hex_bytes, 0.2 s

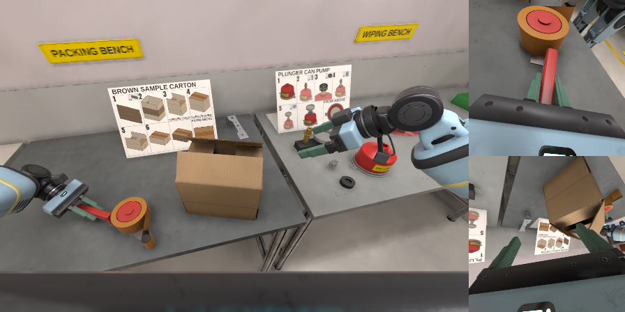R 209 323 380, -59 71 39, -55 0 -84, 110. L -465 570 297, 77 60 -23, -28 -1 -96, 22. Base. Head 0 45. Camera 596, 0 71 71, 100 0 0

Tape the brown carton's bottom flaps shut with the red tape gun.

8008008008008008000009C27FE6B0800800800FFC800800800800800
